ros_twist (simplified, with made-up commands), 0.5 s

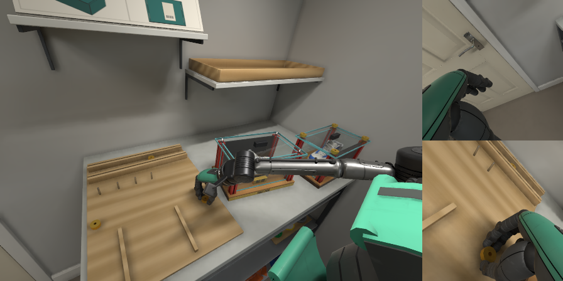R 412 -340 26, 0 0 -100, 100 7 0, 19, tips 15 29 125, 24 61 126, 6 63 126, -10 40 66, -21 39 60. L 444 286 371, 0 1 -100, -100 0 0, 96, tips 15 12 123, 21 -106 124, 4 -106 125, -13 -107 122, -28 -104 102. Base. Head -42 26. Camera 128 -61 493, 61 -60 -52, -66 -75 9

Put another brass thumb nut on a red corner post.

right_twist: {linear: {x: 0.000, y: 0.000, z: 0.023}, angular: {x: 0.00, y: 0.00, z: 0.03}}
right_gripper: {position: 0.002}
right_thumb: {thumb_x: 0.002, thumb_y: 0.020, thumb_z: -0.005}
right_index: {index_x: -0.002, index_y: -0.012, index_z: -0.005}
right_middle: {middle_x: 0.000, middle_y: -0.004, middle_z: -0.004}
right_ring: {ring_x: 0.000, ring_y: 0.000, ring_z: -0.008}
right_little: {little_x: 0.001, little_y: 0.000, little_z: -0.005}
left_twist: {linear: {x: 0.000, y: 0.000, z: 0.000}, angular: {x: 0.00, y: 0.00, z: 0.00}}
left_gripper: {position: 0.096}
left_thumb: {thumb_x: 0.000, thumb_y: 0.000, thumb_z: 0.000}
left_index: {index_x: 0.000, index_y: 0.000, index_z: 0.000}
left_middle: {middle_x: 0.000, middle_y: 0.000, middle_z: 0.000}
left_ring: {ring_x: 0.000, ring_y: 0.000, ring_z: 0.000}
left_little: {little_x: 0.000, little_y: 0.000, little_z: 0.000}
cmd_vel: {linear: {x: 0.000, y: 0.000}, angular: {z: 0.000}}
head: {pan: 0.00, tilt: 0.00}
